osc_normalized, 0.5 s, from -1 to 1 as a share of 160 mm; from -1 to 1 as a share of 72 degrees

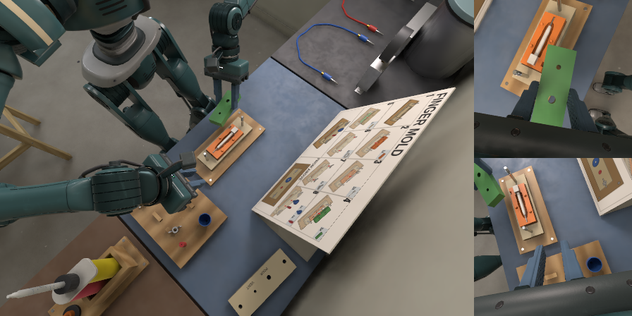R 433 -271 147, 16 46 -87, 94 -35 -1, 24. L 371 -29 82, 21 -44 -87, -97 -1 -23, 42. Base. Camera 594 -343 672, -18 29 -94, 87 49 -2

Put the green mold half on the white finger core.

[0.012, -0.403, 0.029, 0.014, -0.010, -0.034, 0.57, 0.166, -0.442, 0.016, -0.011, -0.078, -0.152, 0.33, 0.000, 0.000, 0.000]
